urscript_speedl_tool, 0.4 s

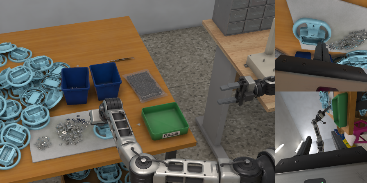R 363 1169 1305, -96 0 -29, 0 100 0, 60. L -100 1259 1228, -24 85 46, -95 -11 -29, 1. Camera 1304, 2 66 75, 100 -3 0

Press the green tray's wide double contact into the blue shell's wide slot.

speedl(in_tool([0.000, 0.000, 0.000, 0.00, 0.00, 0.00]), a=5) # right
rq_move(115) # right
speedl(in_tool([0.000, 0.004, 0.000, 0.13, 0.00, -0.07]), a=5) # left
rq_move(255) # left
